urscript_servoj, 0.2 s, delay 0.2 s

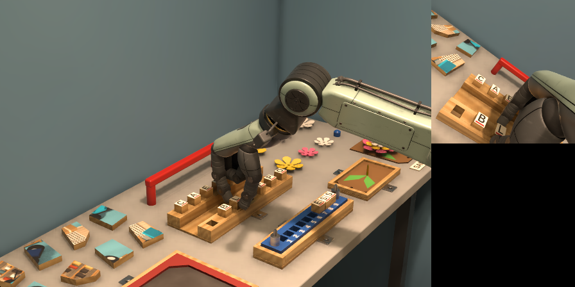R joints -26 10 93 -10 -67 17, 600 234 46, 0 0 -100, 98 17 0, 5, tips 20 39 149, 21 74 150, 8 53 89, -13 49 80. Torso joints 716. Camera -258 982 670, 71 -57 -41, -63 -77 0
servoj([-0.4484, 0.1698, 1.6252, -0.1762, -1.1745, 0.2888])
rq_move(243)
set_thumb([0.020, 0.039, 0.149])
set_index([0.021, 0.074, 0.150])
set_middle([0.008, 0.053, 0.089])
set_ring([-0.013, 0.049, 0.080])
set_torso([0.716])

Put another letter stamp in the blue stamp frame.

servoj([-0.4455, 0.1659, 1.7233, -0.1685, -1.2665, 0.2686])
rq_move(255)
set_thumb([0.021, 0.048, 0.146])
set_index([0.022, 0.065, 0.147])
set_middle([0.008, 0.053, 0.085])
set_ring([-0.013, 0.049, 0.075])
